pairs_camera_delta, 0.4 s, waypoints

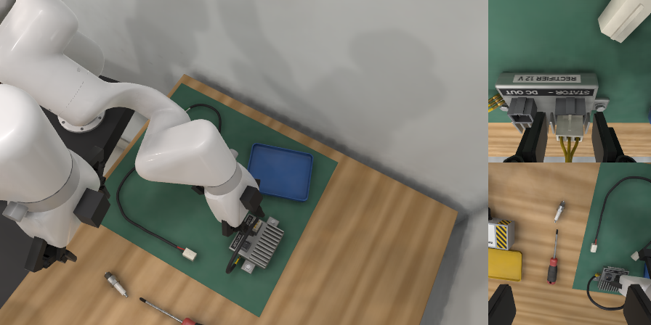R -225 83 602, -6 43 90, 33 -84 43, 89. L 12 118 912, 34 59 73, 48 -78 41, 40. Camera 934, 7 -43 -90

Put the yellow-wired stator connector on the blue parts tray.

R: position x=+0 y=+0 z=+0 | L: position x=+0 y=+0 z=+0 rotation rx=-0.1 ry=+0.0 rz=+0.0 grip=-40
